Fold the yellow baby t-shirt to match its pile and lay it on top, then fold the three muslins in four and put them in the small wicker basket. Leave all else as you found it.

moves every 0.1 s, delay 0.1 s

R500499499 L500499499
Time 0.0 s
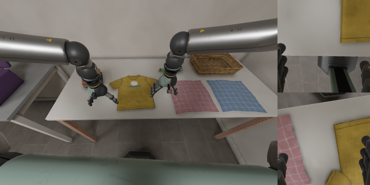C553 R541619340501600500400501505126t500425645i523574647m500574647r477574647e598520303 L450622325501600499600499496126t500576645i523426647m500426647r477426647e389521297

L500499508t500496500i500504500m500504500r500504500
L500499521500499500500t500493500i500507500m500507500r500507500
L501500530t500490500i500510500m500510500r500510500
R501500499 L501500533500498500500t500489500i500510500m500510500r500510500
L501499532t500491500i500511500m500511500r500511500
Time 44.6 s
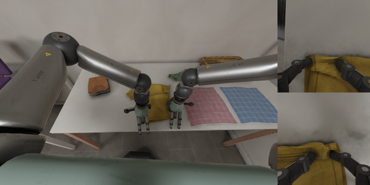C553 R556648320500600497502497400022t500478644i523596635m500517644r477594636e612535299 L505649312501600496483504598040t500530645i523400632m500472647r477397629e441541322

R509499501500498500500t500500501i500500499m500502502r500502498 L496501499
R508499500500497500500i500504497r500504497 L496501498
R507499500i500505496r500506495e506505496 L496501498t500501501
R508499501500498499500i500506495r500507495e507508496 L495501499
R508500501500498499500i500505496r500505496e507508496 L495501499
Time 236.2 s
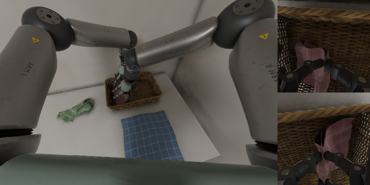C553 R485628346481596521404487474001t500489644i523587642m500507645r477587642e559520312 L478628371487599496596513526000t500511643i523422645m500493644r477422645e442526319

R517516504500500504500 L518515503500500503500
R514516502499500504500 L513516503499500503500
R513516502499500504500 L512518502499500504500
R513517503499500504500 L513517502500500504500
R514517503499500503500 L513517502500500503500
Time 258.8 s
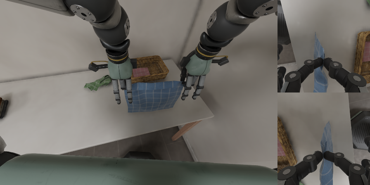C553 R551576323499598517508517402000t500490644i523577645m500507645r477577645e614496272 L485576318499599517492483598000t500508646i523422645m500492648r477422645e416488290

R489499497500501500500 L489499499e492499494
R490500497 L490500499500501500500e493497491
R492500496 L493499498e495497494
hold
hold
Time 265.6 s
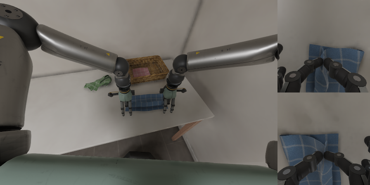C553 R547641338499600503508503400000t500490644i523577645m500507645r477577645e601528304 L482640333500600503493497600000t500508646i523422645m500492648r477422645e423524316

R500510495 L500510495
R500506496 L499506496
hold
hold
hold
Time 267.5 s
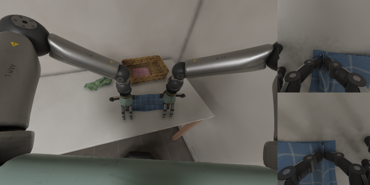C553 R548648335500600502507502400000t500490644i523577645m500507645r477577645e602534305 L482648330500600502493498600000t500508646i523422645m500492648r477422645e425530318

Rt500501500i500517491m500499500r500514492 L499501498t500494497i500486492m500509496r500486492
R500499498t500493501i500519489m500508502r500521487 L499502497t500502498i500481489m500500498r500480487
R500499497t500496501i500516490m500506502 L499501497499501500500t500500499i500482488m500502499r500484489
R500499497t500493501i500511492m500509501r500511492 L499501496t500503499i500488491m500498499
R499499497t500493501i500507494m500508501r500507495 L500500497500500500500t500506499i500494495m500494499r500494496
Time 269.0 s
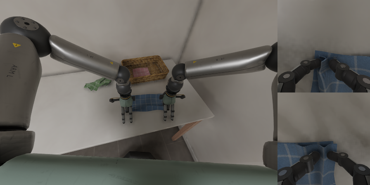C553 R547649334499600502507502400010t500485644i523599632m500512644r477600632e602534305 L482649329500600500493500600010t500517643i523399631m500490644r477401633e425531319

R500496500t500495501m500506502 L499499494499500500500t500504502m500491503
R500494500t500493501m500507501 L500499494t500506501i500497497m500492502r500498498
R500492499t500497501m500503501 L500499495t500502500m500498500
R500491498t500494500m500505500 L500500495t500505500m500495500
R500489498t500492500m500507500 L500499495t500507500m500493500r500498498
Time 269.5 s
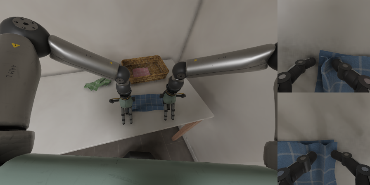C553 R547647334499600502507502400025t500478645i523603629m500521646r477602629e603533305 L482649327500600498493502600028t500524645i523400631m500478647r477402633e424531318

R500488499499500500500t500493500 L500496496t500510500m500490500
R499488499 L500492497t500511500m500491500
R499488499 L500485499t500507500r500497498
R500487498 L499479499501500500500e498484495
R500487498499500499500 L499476499r500496497
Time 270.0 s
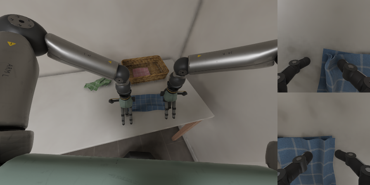C553 R547641334499600501507501400039t500471645i523603629m500528646r477602629e604530303 L483645325500600498493502600049t500535645i523400631m500467647r477403634e424529318

R500489498 L500476499501500500500r500495496
R500493499 L500485499
hold
hold
hold
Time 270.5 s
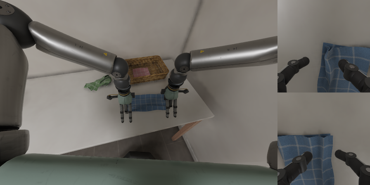C553 R548637334500600500507500400040t500470645i523603629m500528646r477602629e604527303 L483637325500600500493500600052t500536645i523400631m500466647r477398630e422522315

L499504503t500498500i500498498m500502500
L499509506501500500500t500495500m500505500
R499500499 L499511507t500491500m500509500
L499511507t500495500i500497497m500505500
L499510507t500495500m500505500
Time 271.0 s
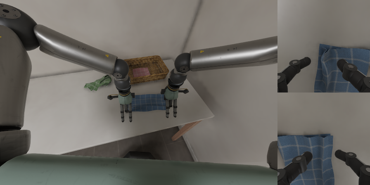C553 R548637334500600500507500400040t500470645i523603629m500528646r477602629e604527303 L482640328500600500493500600044t500532645i523401632m500470647r477397629e423524316

L499510507501500500500t500495500m500505500
L499513503t500495500
L499515500t500497499i500497497m500504499r500501501
L500510500t500493498i500499499m500510497r500503503
L500505499t500499500i500496497m500501500r500501500
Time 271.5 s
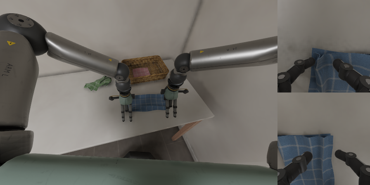C553 R548637334500600500507500400040t500470645i523603629m500528646r477602629e604527303 L482647331500600501493499600030t500525645i523401632m500477647r477397629e424529318

L500503499t500496499i500497497m500505499
L500503499t500503501i500496496m500494502r500498498
Lm500495501
L499500500t500502501
L499500500t500505501m500492501
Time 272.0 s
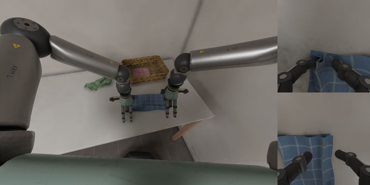C553 R548637334500600500507500400040t500470645i523603629m500528646r477602629e604527303 L482649331500600501493499600025t500524644i523398630m500481646r477401632e425531319

L499500501t500503500m500494501
Lt500507500m500490501r500497497
L499500500t500504500m500493501
L499500500t500506500m500490501
L500500500t500502500
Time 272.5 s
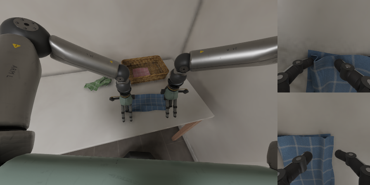C553 R548637334500600500507500400040t500470645i523603629m500528646r477602629e604527303 L482649332500600501493499600037t500529645i523398629m500474646r477400631e424531319

L500500500t500504500m500489501
L499500500m500490501
hold
L499501499
hold
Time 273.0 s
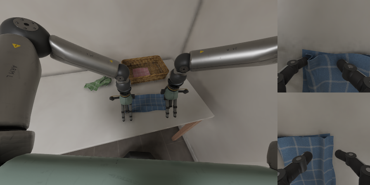C553 R548637334500600500507500400040t500470645i523603629m500528646r477602629e604527303 L482649332500600501493499600050t500533645i523398629m500465647r477400631e424531319

Lm500497500
R500498499500501500500 L500499498t500501500
R500495499500506500500 L500491497m500498500e502492498
R499492499500512500500e500496499 L500483497500501500500t500498500m500500501r500498498
R497493497500515501500e501497499 L501482502500507500500m500504500
R494495495501515502500 L502486507500513500500m500505500
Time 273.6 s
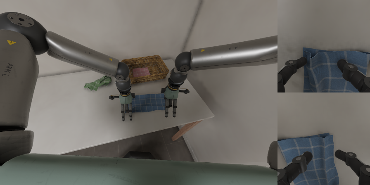C553 R548635334500600500497500400040t500470645i523603629m500528646r477602629e604526302 L482645332500600501494499600054t500534645i523398629m500462647r477400631e424527317

R493497495501515502500 L503489510500516499500m500505500
R494497496501516502500 L504490510499516499500m500501500
R493497496501516502500 L503490510500516500500t500496499i500501501m500506499r500498498
R493497495501516503500 L503489510500516500500t500499500i500499500m500502500r500497497
R494497495501515503500 L503489509499516499500t500498500i500500501m500504500e502497499
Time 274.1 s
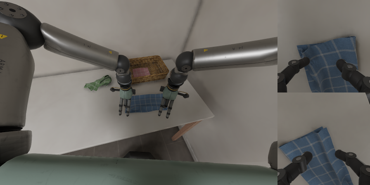C553 R544634332497600502468501405040t500470645i523603629m500528646r477602629e606527301 L484639337501600500522500598046t500531645i523398629m500468647r477401632e426523316

R494496496501515502500 L504489510500516499500t500501500m500501500e499503501
R493497496501515502500 L503490510500516499500i500501500
R493497496501516502500 L503490510500516499500m500499500
R493497495500516502500 L503490510499517500500i500497498m500499500
R493497495501515502500 L505490509499516500500t500499500i500497497m500501500
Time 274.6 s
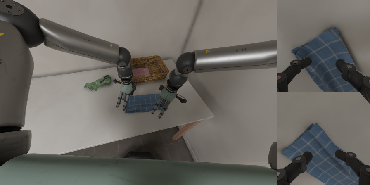C553 R541632330493600506442501419040t500470645i523603629m500528646r477602629e607529301 L486634343503600499550500586042t500531645i523401632m500471646r477401632e427521316

R488501496502516502500e492501505 L511496508500517499500t500497500m500505499r500497497
R483504498502516501500 L516503507500517499500t500499500m500501500r500496497
R481505499502516500500 L518506506500518499500t500498500m500504500
R481506500502516501500 L519506506500518499500t500500501m500499500
R481506499502515501500 L519506506500517500500m500499500
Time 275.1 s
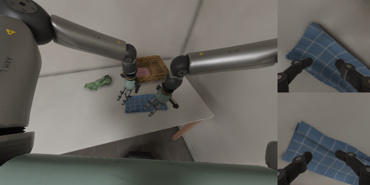C553 R534633329494599511420502440040t500470645i523603629m500528646r477602629e602530304 L493633348503600497576500565039t500529645i523398629m500473646r477399631e435521317

R481506498502516500500 L520506506500518500500
R481506499503516500500 L520505506499518499500e520513504
R480506499503516501500 L519505506499518499500e519515504
R480506499502516501500 L518506506500518499500t500500499
R480506499502516501500 L519506506500518499500
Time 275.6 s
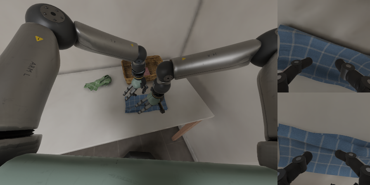C553 R523637329497599517406503467040t500470645i523603629m500528646r477602629e591533311 L503637352503600494593500536040t500530645i523398629m500472646r477398629e447525319

R481506498503516500500 L519506506500518499500e523513501
R483505499503515500500 L518505505500516499500e521514501
R488503499501509500500 L511503503500510499500e515509500
Le506504500
hold
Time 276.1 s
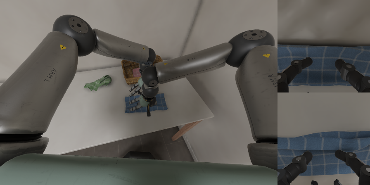C553 R515640329501598521400503493040t500470645i523603629m500528646r477602629e578536315 L513640355503600493600498507040t500530645i523398629m500472646r477398629e458530319

hold
hold
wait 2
L499500498
hold
L499499499
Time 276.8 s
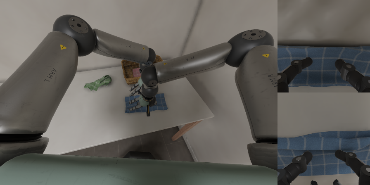C553 R514640329501598521400503493040t500470645i523603629m500528646r477602629e578536315 L513640355503600493600498507040t500530645i523398629m500472646r477398629e457530319

hold
L499499499
R500502499 L499502499
R500507499 L500507500
R500512500 L500511500
R500513501 L500513500
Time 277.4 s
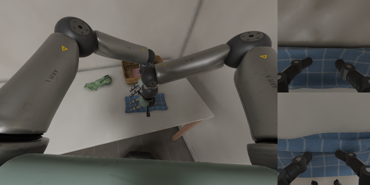C553 R515642329501598521400503493040t500470645i523603629m500528646r477602629e578537315 L513642355503600493600498507040t500530645i523398629m500472646r477398629e458531319

R499512501e498507501 L500513500e503516503
R499512500e498506501 L500512500e503517503
R500510499 L499509499e502513502
R500505499 L499505499e502508501
R500502499 L499503499e501507501
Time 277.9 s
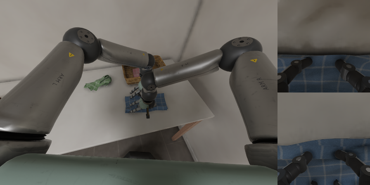C553 R515649330502598521400503493040t500470645i523603629m500528646r477602629e577541316 L513649356503600493600498507040t500530645i523398629m500472646r477398629e458537320

R499502499 L500502499m500500501
L500502499
hold
hold
Rt500502500m500500501 Lt500499500m500501501
Rt500503499m500497500r500500501 L500502499500500500500t500498500m500503500
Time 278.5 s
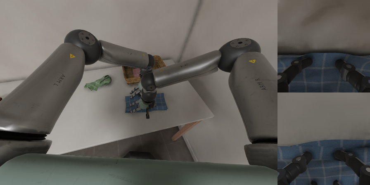C553 R514650330501598521400503493039t500470645i523603629m500527646r477602629e577542316 L513649356502600493600498507039t500530645i523398629m500472646r477398629e459538321

Rt500507498i500497502m500491498r500497503 Lt500494499i500504503m500509498r500503503
R501501500t500511497i500494505m500484496r500494505 Lt500490498i500506505m500515496r500506505
Rt500510498i500494505m500485496r500494505 Lt500489497i500506505m500515496r500506505
R500500499t500506499i500494505m500494499r500494505 Lt500490498i500506505m500512497r500506505
Rt500501501i500494505m500503502r500494505 Lt500504502i500495496m500491504r500495496
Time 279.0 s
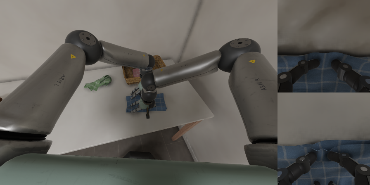C553 R515650330501598521400503493016t500479643i523597634m500513643r477597633e576542316 L513650356502600493600498507016t500521643i523403634m500487642r477403634e459539320

Ri500494504r500493505 Lt500508503m500487505
Ri500497502m500503502 Lt500507503m500488504
Ri500501499m500503502r500500499 Lt500505502
Rt500499501i500512491m500504502r500512491 L499501499t500500501m500497502
Rt500500501i500510492m500500501r500512491 Lt500498499m500501500
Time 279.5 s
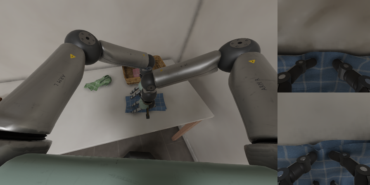C553 R515650330502598521400503493019t500479644i523592637m500516645r477591638e576542316 L513650356502600493600498507027t500524645i523398629m500480646r477398630e459539321

Rt500503500i500504497m500494499r500505497 Lt500494498i500503503m500508498r500501501
Rt500506498i500495504m500491497r500496503 Lt500489497i500506505m500514496r500505504
Rt500507498m500490497r500493506 Lt500490497m500513496r500508507
Rt500508498i500494505m500491497r500494505 Lt500491498i500506505m500510497
Rt500504499i500493505m500496499r500494505 Lt500493499i500506505r500506505
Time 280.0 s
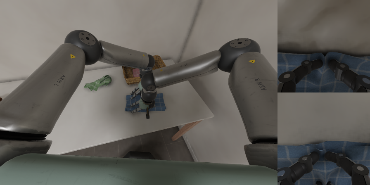C553 R515650330502598521400503493006t500484643i523595635m500508643r477596635e576542316 L513650356502600493600498507006t500516643i523403634m500492642r477404635e459539320

Rt500505499i500493505m500495499r500495504 Lt500494499i500507505m500505499r500507505
Rt500503500i500495503m500498500r500496503 Li500507505r500505503
Rt500501501i500496502m500501501 Lt500497500m500501501r500503502
Rt500500501i500498501m500502501 Lt500499500i500504502m500499501
Rt500499501m500503502r500502498 Lt500500501i500501500m500497502r500496497
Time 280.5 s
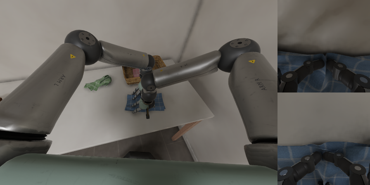C553 R515650330501598521400503493001t500487643i523587641m500506643r477590639e576542316 L513650356502600493600498507001t500513643i523412640m500494643r477414642e459539321

Rm500503502r500504497 Li500499499m500497502r500494496
Rt500498501i500503498m500503502r500506496 Lt500501501i500499499m500497502r500492494
Ri500505496m500503501r500508494 Li500497498m500497502r500491494
Ri500507495r500507494 Li500495497r500492494
Rt500498501i500507495r500505496 Li500493496r500492494
Ri500506496m500502501r500502498 Li500494496r500494495
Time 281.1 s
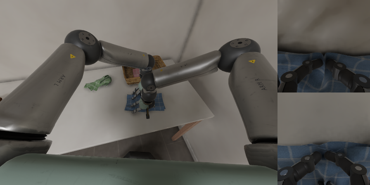C553 R515650330501598521400503493004t500487643i523591638m500509645r477595635e576542316 L513650356502600493600498507004t500513644i523410639m500491645r477407638e459539321

Ri500504497 Li500496497r500495496
R500499499i500503498m500502501r500500499 Lt500499500i500496496m500501500
R500495499t500496501i500503497m500505501r500503498 L500499499500500501500t500496499i500499499m500506498r500499499
R499492500t500495501i500504496m500506501r500505496 L500498499500500502500t500492497i500504503m500512495r500503502
R498492502498501499500t500492501i500504496m500510501 Lt500492497i500506505r500506505
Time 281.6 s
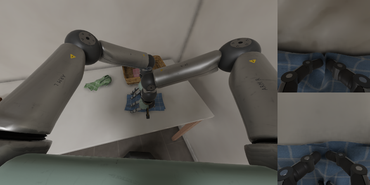C553 R515649330501598521400503493008t500486644i523599633m500511646r477598633e577542316 L513650356502600493600499507002t500512644i523403634m500493645r477402633e459539320

R498493503497501498500t500497501m500505501r500502498 L500497498t500492497i500507505m500511495r500506505
Rt500495500m500506500 L499496498i500507504r500507505
Rt500493500m500507500r500503497 L499495499i500504503r500505503
Rt500490500m500509500 L500495499i500506503
R500502499t500489500m500510500 L500495499i500506503
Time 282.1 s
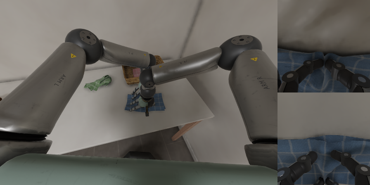C553 R514646331503598518400505493025t500478645i523602629m500521646r477600631e575540316 L513648356501600493600500507000t500511643i523411640m500493644r477412641e460538320

R499506499r500504497 Li500503502
R499507499 Li500504502
R500505499m500502500r500502498
R500502499 Li500502501
R500502499 Li500502501
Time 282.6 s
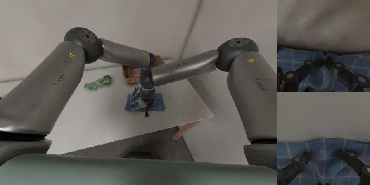C553 R514649331503598518400504493044t500468645i523602629m500530646r477603629e575542316 L513647356501600493600500507000t500511643i523418644m500493644r477416643e460537320

R500503499t500501500m500500501
Rt500502500i500500501m500497500
Rt500507499i500498502m500491499r500496503
R501502499499500499500t500511498i500494505m500485497r500494505
Rt500511498i500494505m500485497r500494505
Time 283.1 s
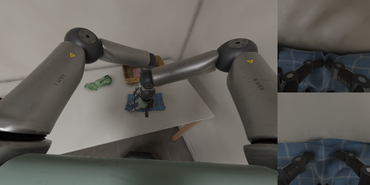C553 R514650331503598518400504493036t500471644i523602630m500525645r477600631e575543316 L513647356501600493600500507000t500511643i523420645m500493644r477416643e460537320

Rt500509498i500494505r500494505
Rt500505500i500494505m500496500r500494505
Ri500494504m500500501r500494504
Rt500500501i500498501m500503502r500498501
Rt500496501i500505496m500508502r500506496
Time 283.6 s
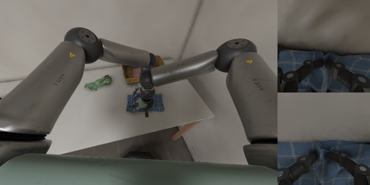C553 R514650331503598517400505493015t500480643i523592637m500513644r477591638e575543316 L513647356501600493600500507000t500511643i523420645m500493644r477416643e459537320

R500500499t500494502i500510492m500511503r500511491
Rt500493502i500509493m500511503r500510492
Rt500494501m500511503
Rt500495501m500511503
Rm500511503
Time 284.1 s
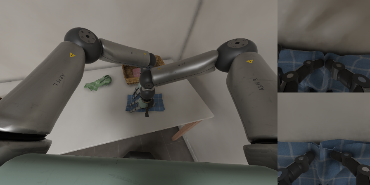C553 R514650331503598517400505493028t500474645i523602630m500520645r477602629e575543316 L512647356501600493600500507000t500511643i523420645m500493644r477416643e459537320

Rt500501500m500506502
Rt500504499m500499501r500499501
Rt500509498i500495504m500492499r500495504
Rt500512496i500494505m500486496r500494505
Rt500509498i500494505m500489497r500494505
Rt500505499i500494505m500495499r500494505
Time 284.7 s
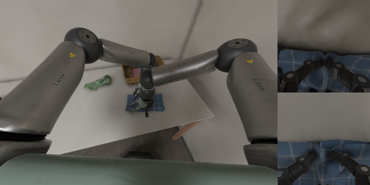C553 R514650331503598517400504493018t500479644i523599632m500515644r477599632e575543316 L513647356501600493600500507000t500511643i523420645m500493644r477416643e460537320

Rt500501501i500494505m500501502r500494505
Rt500499501i500493505m500504502r500493505
Ri500497502m500503502r500497502
Rt500499501i500502499m500503502r500502498
Ri500503498m500503502r500503498
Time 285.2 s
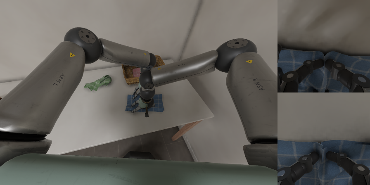C553 R514650331503598517400505493011t500483643i523590639m500511644r477590639e575543316 L513647356501600493600500507000t500511643i523420645m500493644r477416643e459537320

Rt500499501i500504497m500504502r500504497
Rt500498501i500510492r500510492
Rm500503502
R500500499t500503500i500505496m500497500r500505496
Rt500507498i500498502m500491497r500497503
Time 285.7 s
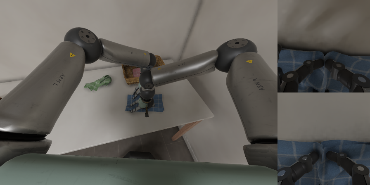C553 R514650331503598517400505493011t500482644i523600631m500511645r477600632e575543316 L513647356501600493600500507000t500511643i523420645m500493644r477416643e460537320

Rt500509497i500493506m500488495r500494505
R500499499500500502500t500507498i500492506m500491497r500494505
R500497499500500505500t500504499i500492506m500497499r500494505
Ri500494504m500496499r500494505
R500498499t500504499i500493504r500494504
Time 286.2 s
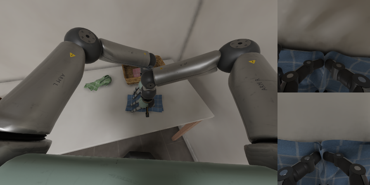C553 R514649331500598517400501493001t500487643i523593637m500505643r477595636e578543316 L513647356501600493600500507000t500511643i523420645m500493644r477416643e460537320

R499495499501500501500i500494504m500495499 L499497499
R499491499t500505498i500493504m500494498r500497502 L499494499500500501500
R500489499501500501500i500494503r500496502 L499493499
R501488499501500501500t500506498i500496502m500493497 L499492498500500501500
R501481499501500501500i500497502r500497502 L499483498
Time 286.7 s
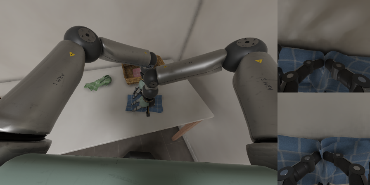C553 R514646331498598518400499493000t500487643i523584643m500505644r477588640e580541315 L513646356500600493600501507000t500511643i523420645m500493644r477416643e460536320

R500472499502500500500i500496501r500496502e503480496 L499473499501500500500
R499468499t500507498i500498501m500492497 L499468499502500500500
R499468498502500499500i500499500r500498501 L499467498502500500500
R500468499502500499500i500498501r500498501 L500468498502500500500
R500468499502500499500t500508497m500490496r500498501e502478494 L500468499502500500500
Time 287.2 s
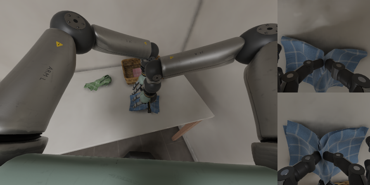C553 R514632331497598522400499493000t500487644i523580644m500505644r477582643e582531313 L512632356499600495600501507000t500511643i523420645m500493644r477416643e457526318

R499468499502500500500e499470491 L499468499502500500500
R500469498m500489495e498468489 L499468498
R499469498502500499500t500509496r500499500e500474490 L499468498501500499500
R499469499r500499500e499476489 L500469499502500499500
R500480499r500498500e499482491 L500481499
